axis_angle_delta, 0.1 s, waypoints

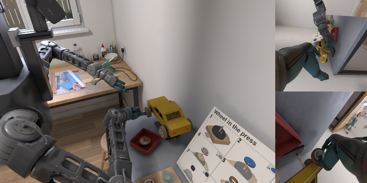R 533 10 84, 100 -3 -7, -1 87 -50, 5, tips 18 32 107, 19 60 107, 6 45 63, -10 43 56. L 477 190 144, 76 -18 -62, 2 97 -25, 49, tips 15 -3 125, 15 -90 126, 6 -44 74, -10 -41 66. Camera 247 -713 692, 28 81 -52, 93 -35 -5

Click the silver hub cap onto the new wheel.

right position: 0.8 -0.1 0.0; rotation: 0.15 0.32 0.93 0.1; gripper: 0.0; thumb: 0.1 0.7 -0.4; index: 0.1 -0.7 -0.3; middle: 0.0 0.0 0.0; ring: 0.0 0.0 0.0
left position: 0.0 0.0 0.0; rotation: -0.72 0.66 0.22 0.5; gripper: 5.0; thumb: 0.0 0.1 0.0; index: 0.0 0.0 0.0; middle: 0.0 0.0 -0.1; ring: 0.0 0.0 0.0
